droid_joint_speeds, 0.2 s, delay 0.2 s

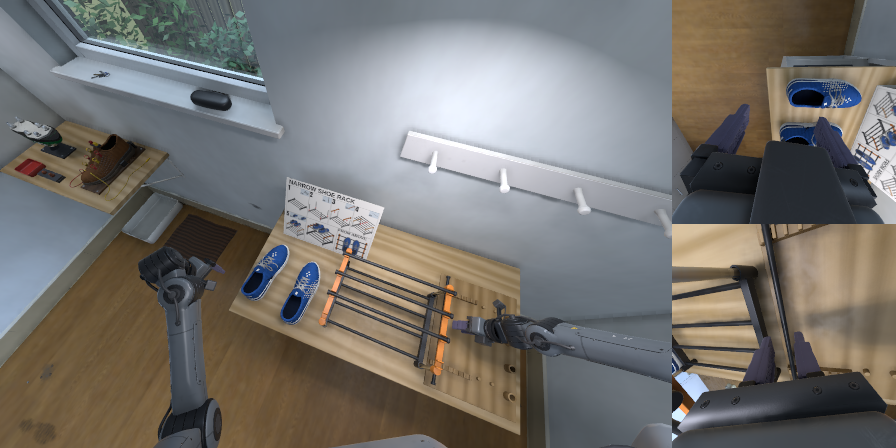R joints 48 79 -124 95 -5 2 -55, 203 -457 899, 14 28 -95, -43 -85 -31, 30. L joints 2 9 9 106 25 -111 19, 420 380 1070, 0 0 -100, 78 -62 0, 94. Torso joints 678. Base. Camera 222 -7 1790, 45 -5 -89, -12 -99 0

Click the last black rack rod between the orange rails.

[-0.02, -0.03, 0.00, -0.03, 0.02, 0.00, 0.01, 0.68, 0.00, 0.00, 0.00, 0.00, 0.00, 0.00, 0.00, 0.00, 0.000, 0.000, 0.000, 0.00]
